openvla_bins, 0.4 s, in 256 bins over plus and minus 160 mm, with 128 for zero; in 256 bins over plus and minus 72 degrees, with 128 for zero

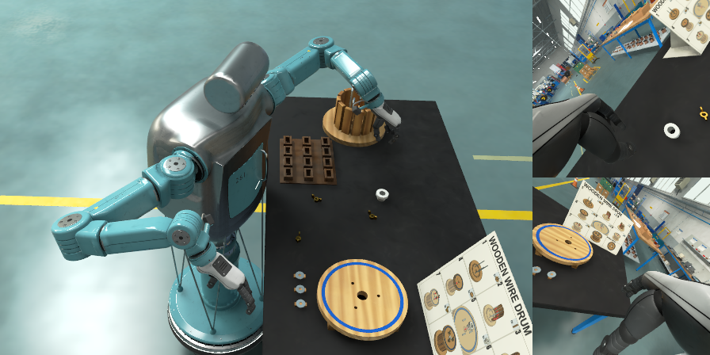R -86 285 1221, -2 72 69, 86 37 -36, 96, tips 15 -12 123, 21 106 124, 4 106 125. L 404 -130 1720, -1 72 70, -95 -22 21, 15, tips 15 -26 124, 15 -68 126, 6 -44 74. Base. Camera 2157, 2 -72 -69

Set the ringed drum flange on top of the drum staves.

128 128 128 128 128 128 208 128 128 128 124 128 128 129 85 110 128 128 128 128 128 128 40 128 128 128 128 128 128 128 128 128 128 128 128
